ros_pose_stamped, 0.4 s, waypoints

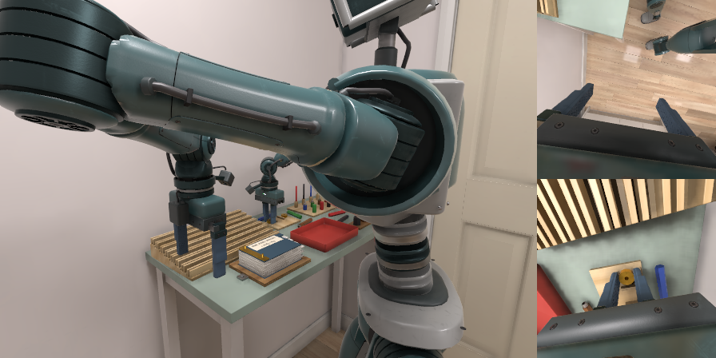R 383 -483 24, -1 -1 -100, 89 -46 0, 25. L 334 150 182, 0 0 -100, -87 49 0, 110. Base. Camera 62 627 452, 27 -93 -23, -96 -28 -1
right_pose: {position: {x: 0.3834, y: -0.4829, z: 0.0235}, orientation: {x: 0.854, y: 0.521, z: -0.005, w: 0.001}}
right_gripper: {position: 0.0252}
left_pose: {position: {x: 0.3340, y: 0.1503, z: 0.1816}, orientation: {x: -0.507, y: 0.862, z: 0.000, w: 0.002}}
left_gripper: {position: 0.1100}
base: {forward: 0.0000, left: 0.0000, turn_left: 0.000}

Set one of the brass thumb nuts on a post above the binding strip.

right_pose: {position: {x: 0.3829, y: -0.4791, z: 0.0525}, orientation: {x: 0.854, y: 0.520, z: -0.004, w: 0.005}}
right_gripper: {position: 0.0172}
left_pose: {position: {x: 0.3339, y: 0.1503, z: 0.1816}, orientation: {x: -0.507, y: 0.862, z: 0.000, w: 0.002}}
base: {forward: -0.0005, left: 0.0000, turn_left: -0.001}
